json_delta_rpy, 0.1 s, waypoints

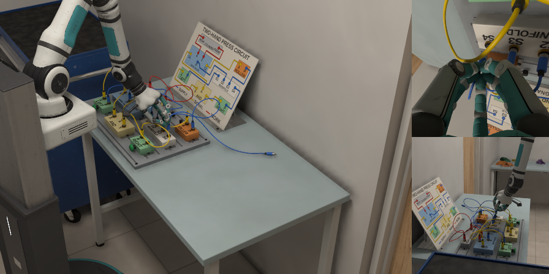R 498 -52 115, 34 -49 -80, 92 35 18, 7, tips 0 -12 148, 11 -4 147, 7 9 147, -6 10 147, -11 -4 147. Base. Camera -770 -1561 1346, 58 59 -55, 71 -70 0

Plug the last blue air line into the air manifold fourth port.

{"arm": {"position": {"x": -2.4, "y": -3.0, "z": 1.0}, "rotation": {"roll": 0.8, "pitch": -1.0, "yaw": 11.6}, "grip": 0.00, "thumb": {"thumb_x": 0.0, "thumb_y": 2.2, "thumb_z": -1.0}, "index": {"index_x": -1.6, "index_y": 0.8, "index_z": -0.2}, "middle": {"middle_x": -1.1, "middle_y": -0.2, "middle_z": -0.1}, "ring": {"ring_x": 0.9, "ring_y": -8.0, "ring_z": -4.0}, "little": {"little_x": 7.1, "little_y": 6.0, "little_z": -4.0}}, "base": {"forward": 0.1, "left": -0.1, "turn_left": -0.1}}
